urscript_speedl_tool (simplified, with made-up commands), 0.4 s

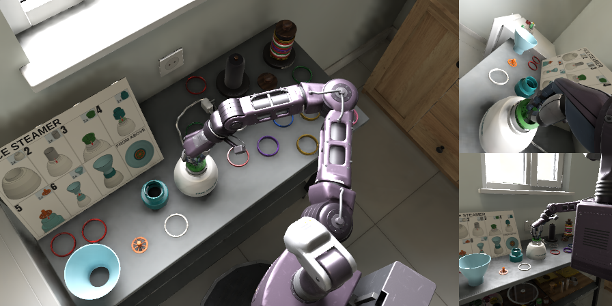R -11 1175 492, -1 100 -2, -93 -2 -37, 2, tips 14 31 104, 20 43 106, 5 48 105, -8 36 47, -18 35 43. Base. Camera 1306, 6 91 40, 100 -7 0

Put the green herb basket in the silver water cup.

speedl(in_tool([0.000, 0.000, 0.010, 0.00, 0.00, 0.00]), a=5)
rq_move(255)
set_thumb([-0.002, 0.000, -0.001])
set_index([0.000, 0.000, 0.000])
set_middle([0.000, 0.000, 0.000])
set_ring([0.000, 0.000, 0.000])
set_little([0.000, 0.000, 0.000])
set_base([0.000, 0.000, 0.000])
